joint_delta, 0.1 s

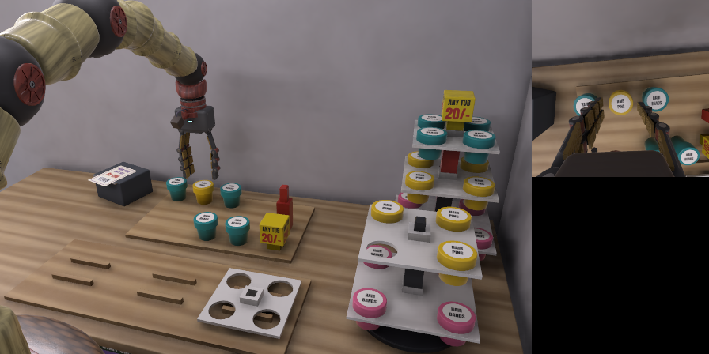R joints -14 51 17 49 0 62 9, 799 191 105, 1 -1 -100, 10 -100 1, 68. Torso joints 259. Base. Camera -122 -487 618, 80 42 -43, 45 -89 -4

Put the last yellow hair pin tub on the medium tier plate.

R501498501502500498499500 B500500500
